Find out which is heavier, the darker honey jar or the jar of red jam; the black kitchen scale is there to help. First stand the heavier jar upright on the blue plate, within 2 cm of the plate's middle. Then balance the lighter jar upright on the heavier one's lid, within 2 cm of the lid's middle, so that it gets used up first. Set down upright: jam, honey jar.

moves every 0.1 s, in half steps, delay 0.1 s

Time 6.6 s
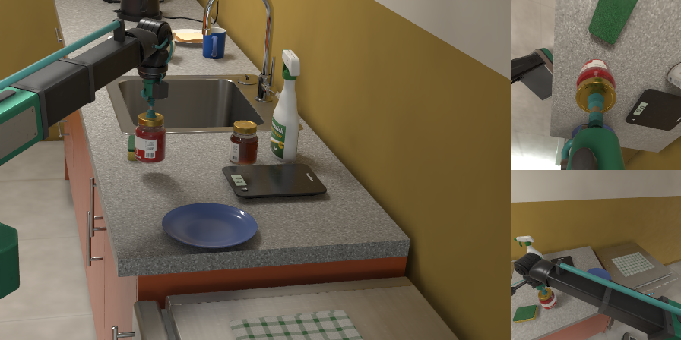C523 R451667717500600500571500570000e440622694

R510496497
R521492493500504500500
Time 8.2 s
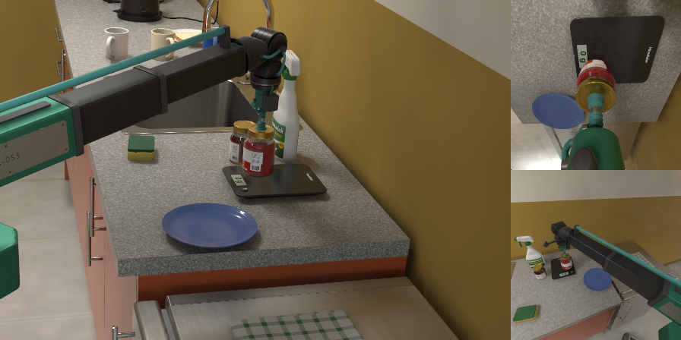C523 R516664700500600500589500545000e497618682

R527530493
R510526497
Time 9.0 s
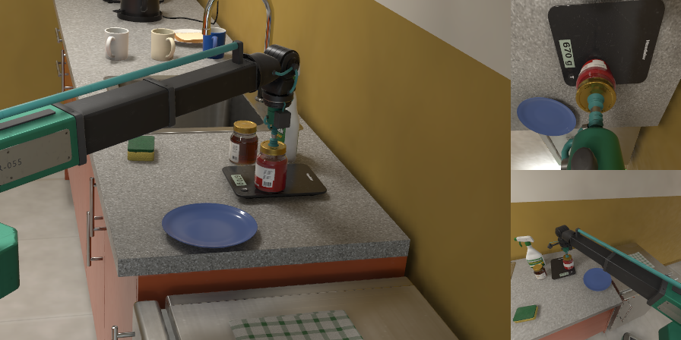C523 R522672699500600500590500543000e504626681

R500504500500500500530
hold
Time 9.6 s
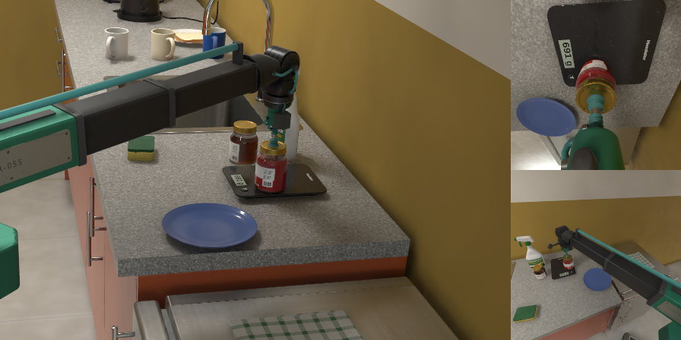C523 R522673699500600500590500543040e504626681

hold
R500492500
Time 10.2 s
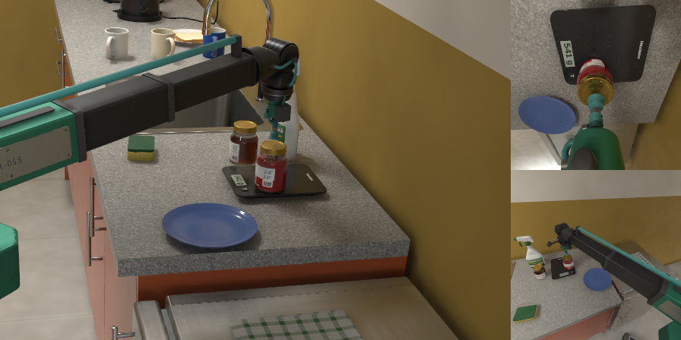C523 R521667699503600503590496543040e503622680

R479446545524494479500
R471462566525492477500
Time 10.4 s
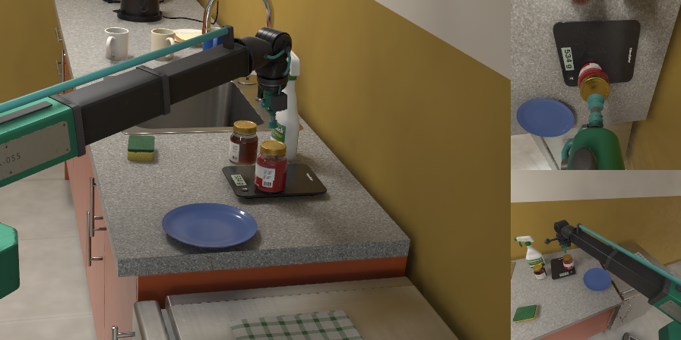C523 R520662701509599508589489544040e499618679

R465476581525490477500
R460490589525488477500
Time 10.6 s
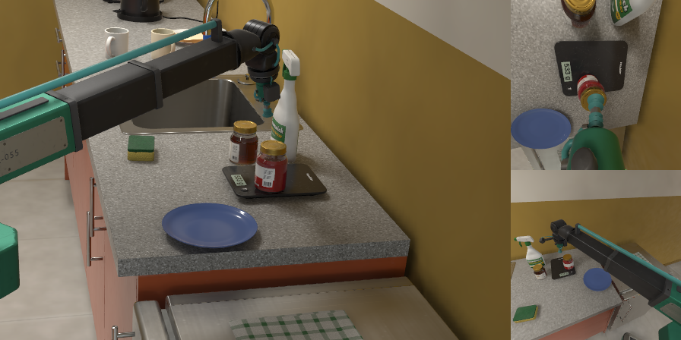C523 R516657710519596521585474545040e493615681

R460502589522488481500
R460512587516490486500
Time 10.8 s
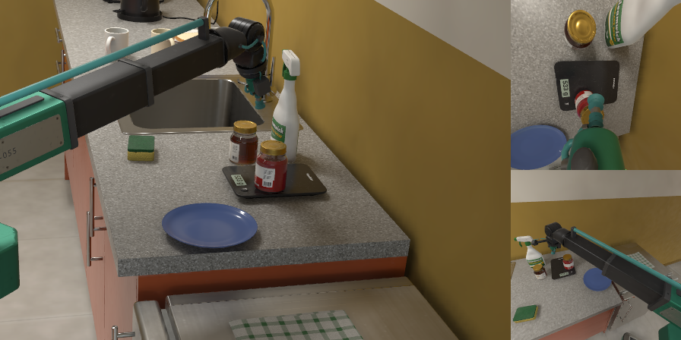C523 R512657720525592530581463546040e486615685

R461516583511490493500
R468520570498492502500
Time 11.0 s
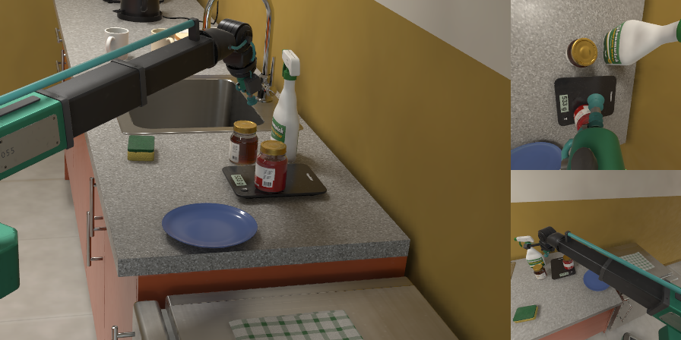C523 R508658730528589536577457547040e480618691

R476522553489494509500
R486518536483496512500
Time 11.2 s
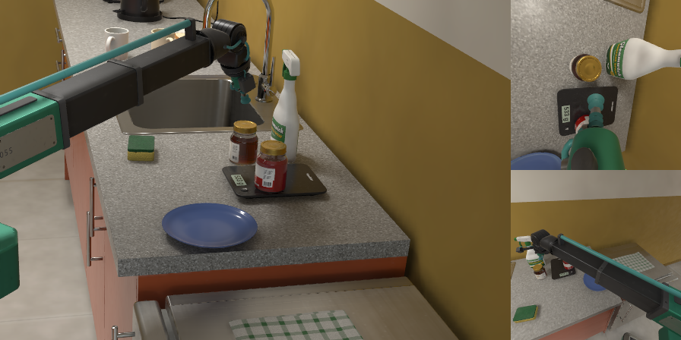C523 R504660737525590535577459550040e478619698

R490512521483496512500
R495504509491498507500
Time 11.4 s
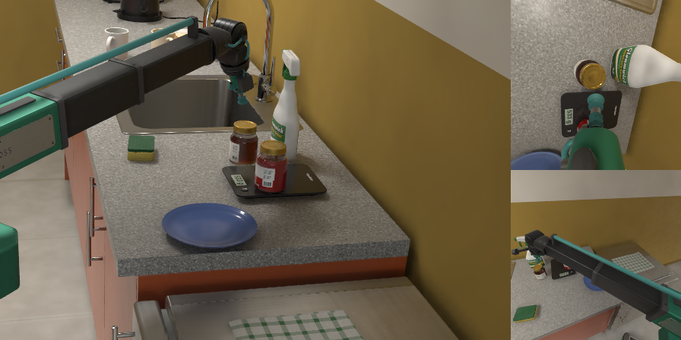C523 R503662740521593529578466553040e478620704

hold
hold
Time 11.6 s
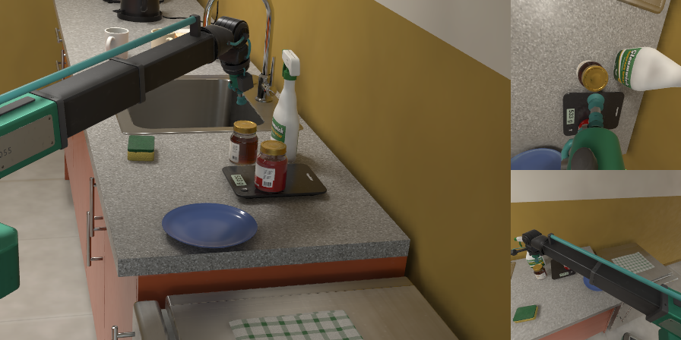C523 R503663741519594527578469554040e479620707

hold
R504506504
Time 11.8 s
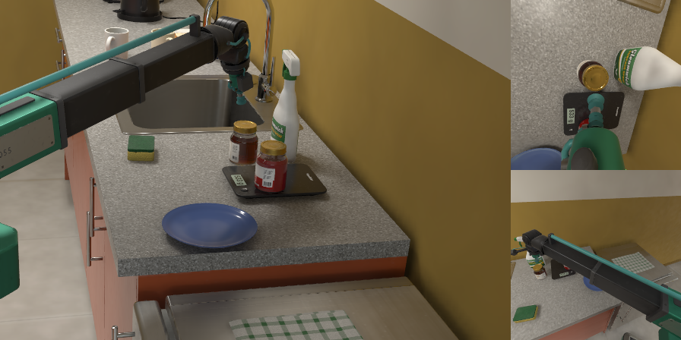C523 R502663741519594527578469554040e479620707

R507514507498500500460
R510526513493500505500
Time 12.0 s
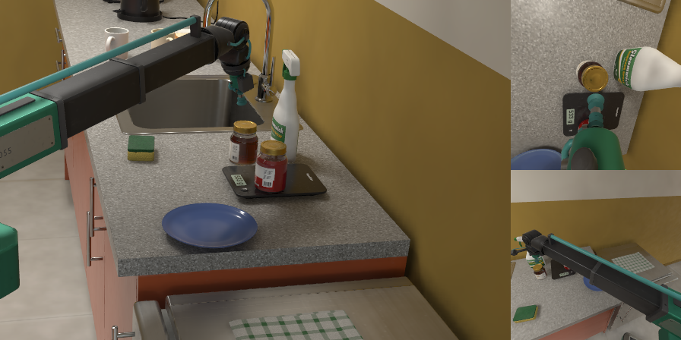C523 R503664741519594527578469554040e480620707

R512538517485500510500
R514548518480500514500
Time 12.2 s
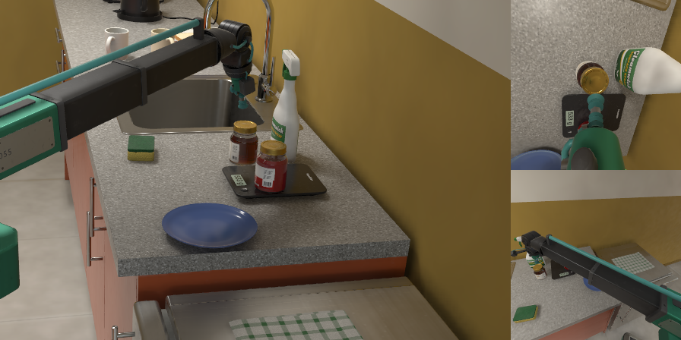C523 R504667743516596523579473556040e481622710

R512552515474500519500
R507540507472500519500
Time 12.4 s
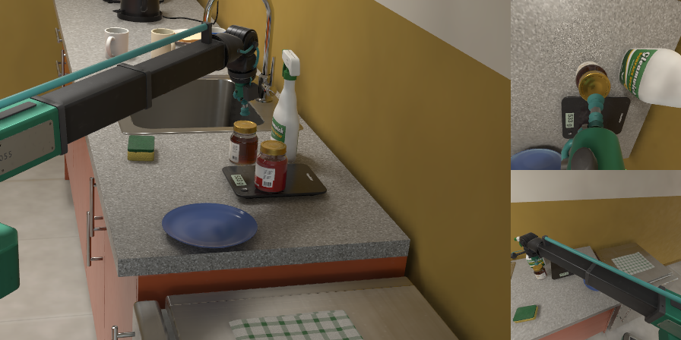C523 R506672745511598515580483557000e485626715

R502530502474500517500
R500520500485500512500
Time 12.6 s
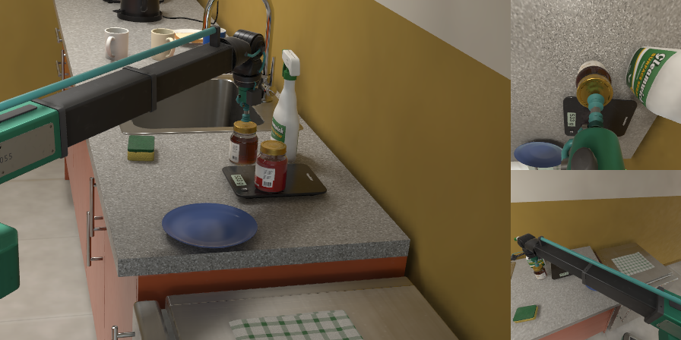C523 R506677745503600504581495559000e490629721

R500514500495500505500
R500506498
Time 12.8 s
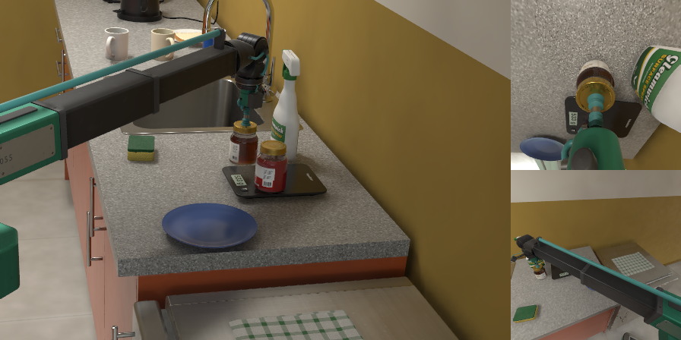C523 R506679746500600500581500559000e492631725

hold
hold
R500496498
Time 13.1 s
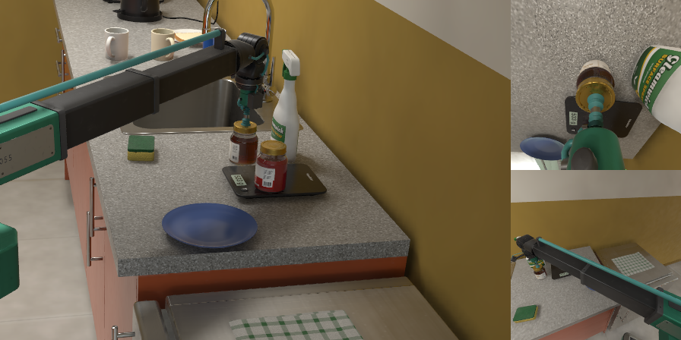C523 R506679746500600500581500559000e492632725

R500484498
R500464500
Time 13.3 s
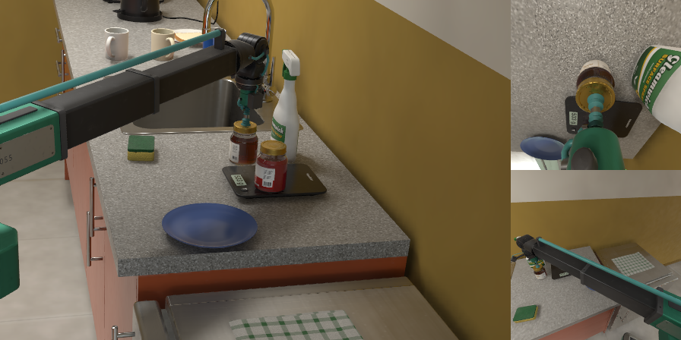C523 R506679745500600500581500559000e492632725

R498446498
R498450498
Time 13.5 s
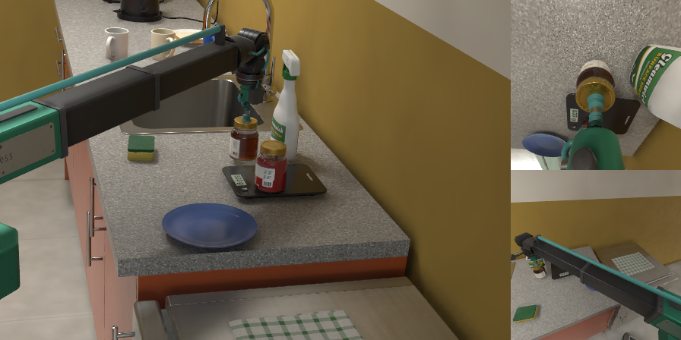C523 R506674745500600500581500559000e492629725

R500466500
hold
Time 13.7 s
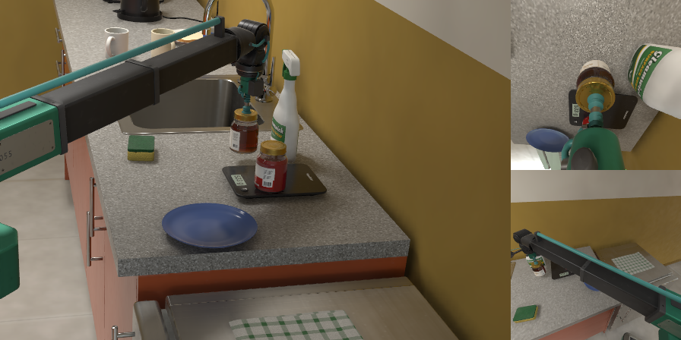C523 R506671745500600500581500559000e492624725

R500492500
hold
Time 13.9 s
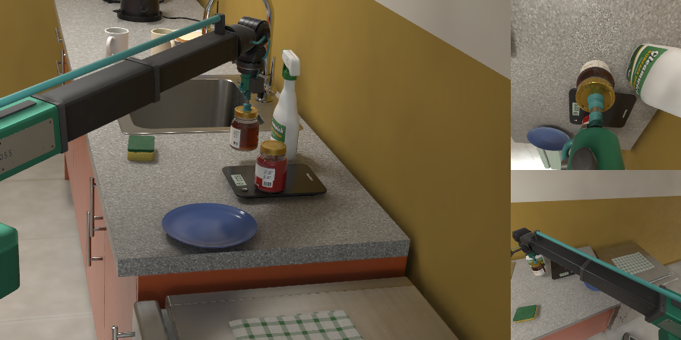C523 R506669746500600500581500559000e492623725

hold
R503494492500502500500
R506490481
